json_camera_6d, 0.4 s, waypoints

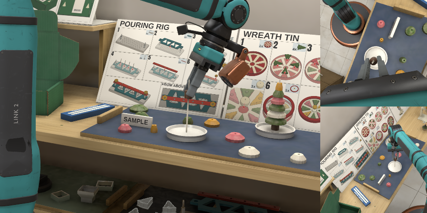R 76 -41 1369, -42 89 15, -21 -25 95, 21. Camera 432, 4 -97 -25
{"arm": {"position": [0.076, -0.041, 1.369], "rotation": [-0.883, -0.369, -0.290, -0.206, -0.251, 0.946], "gripper": 0.021}}

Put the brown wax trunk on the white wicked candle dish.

{"arm": {"position": [0.073, 0.029, 1.387], "rotation": [-0.885, -0.366, -0.289, -0.205, -0.252, 0.946], "gripper": 0.016}}
